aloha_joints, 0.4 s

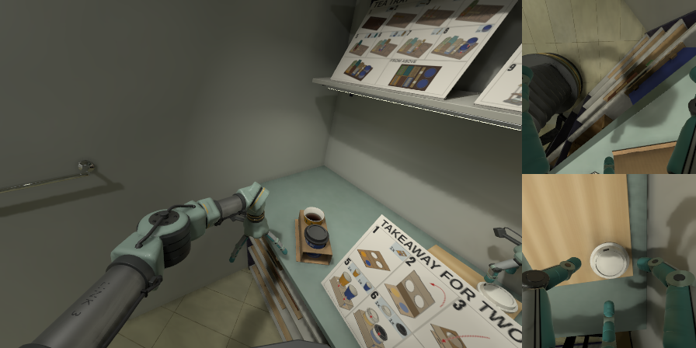R joints 81 82 -105 45 -99 86 -133, 309 -770 89, 0 0 -100, -37 -93 0, 90, tips 0 -53 146, 46 27 147, -46 26 146. L joints 77 -7 -98 45 -122 90 29, 578 -60 33, 1 0 -100, 100 3 1, 142, tips 0 109 127, 93 -54 131, -95 -55 129. Torso joints 380. Base. Camera 114 -17 655, 83 -11 -54, -13 -99 0
[1.347, -0.120, -1.716, 0.793, -2.122, 1.576, 0.501, 1.00, 0.000, 0.109, 0.127, 0.093, -0.054, 0.131, -0.095, -0.055, 0.129, 1.417, 1.432, -1.829, 0.784, -1.726, 1.509, -2.322, 0.63, 0.000, -0.053, 0.146, 0.046, 0.027, 0.147, -0.046, 0.026, 0.146, 0.380, 0.000, 0.000, 0.000]

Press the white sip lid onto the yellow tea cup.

[1.347, -0.120, -1.716, 0.793, -2.122, 1.577, 0.501, 1.00, 0.000, 0.109, 0.128, 0.096, -0.056, 0.128, -0.095, -0.055, 0.129, 1.370, 1.421, -1.832, 0.762, -1.675, 1.467, -2.330, 0.63, 0.000, -0.052, 0.146, 0.046, 0.027, 0.147, -0.045, 0.026, 0.146, 0.380, 0.000, 0.000, 0.000]
